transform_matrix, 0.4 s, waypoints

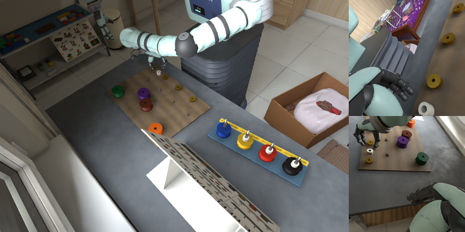R 423 -367 901, -45 -3 -89, 64 69 -34, 81, tips 13 -10 103, 18 89 104, 3 90 105. L 379 -79 792, 0 0 -100, 83 -56 0, 32, tips 13 -17 104, 21 -62 106, 5 -61 105. Base. Camera 873 617 1500, -38 -47 -80, -72 70 -7
right matrix: -0.625 0.638 -0.449 0.423 0.723 0.690 -0.027 -0.367 0.293 -0.342 -0.893 0.901; gripper: 0.081; thumb: 0.013 -0.010 0.103; index: 0.018 0.089 0.104; middle: 0.003 0.090 0.105
left matrix: 0.561 0.828 0.001 0.379 0.828 -0.561 -0.002 -0.079 -0.001 0.002 -1.000 0.792; gripper: 0.032; thumb: 0.013 -0.017 0.104; index: 0.021 -0.062 0.106; middle: 0.005 -0.061 0.105
base: 0.000 0.000 0.000

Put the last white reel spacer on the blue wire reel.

right matrix: -0.625 0.638 -0.449 0.423 0.724 0.690 -0.028 -0.367 0.292 -0.343 -0.893 0.901
left matrix: 0.562 0.827 0.001 0.382 0.827 -0.562 -0.002 -0.080 -0.001 0.002 -1.000 0.763; thumb: 0.013 -0.018 0.104; index: 0.021 -0.061 0.106
